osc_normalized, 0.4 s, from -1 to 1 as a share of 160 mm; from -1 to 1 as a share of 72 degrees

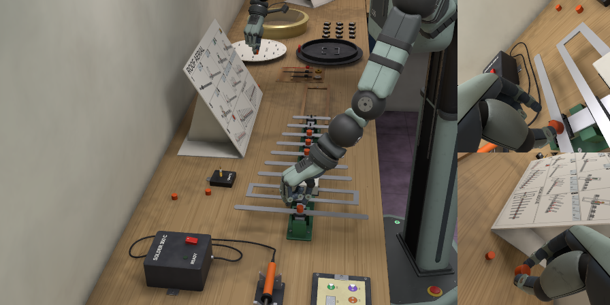R 432 -352 922, 0 0 -100, 50 87 0, 4, tips 13 28 104, 13 50 105, 6 38 52, -9 36 47. L 448 500 887, 0 0 -100, -100 -1 0, 13, tips 13 -21 104, 13 -58 105, 5 -36 62, -8 -34 55. Base. Camera 648 1535 1638, -5 -86 -51, -100 8 -5

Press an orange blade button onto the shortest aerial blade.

[0.000, 0.000, 0.000, 0.000, 0.000, 0.000, 1.00, 0.000, 0.000, 0.000, 0.000, 0.000, 0.000, 0.000, 0.000, 0.000, 0.000, 0.000, 0.000, 0.052, 0.008, -0.042, 0.000, 0.000, 0.000, 0.67, 0.000, 0.000, 0.000, 0.000, 0.000, 0.000, 0.000, 0.000, 0.000, 0.000, 0.000, 0.000, 0.000, 0.000, 0.000]
